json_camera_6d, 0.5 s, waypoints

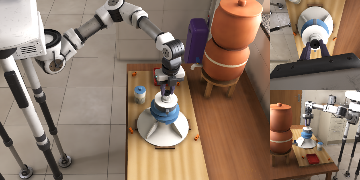R 136 8 1146, -2 70 72, 97 -16 18, 29. Camera 1078, 1 -70 -72
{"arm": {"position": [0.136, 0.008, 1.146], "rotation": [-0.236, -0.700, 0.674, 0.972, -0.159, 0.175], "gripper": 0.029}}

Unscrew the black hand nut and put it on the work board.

{"arm": {"position": [0.148, -0.042, 1.183], "rotation": [-0.209, -0.704, 0.679, 0.978, -0.140, 0.155], "gripper": 0.020}}
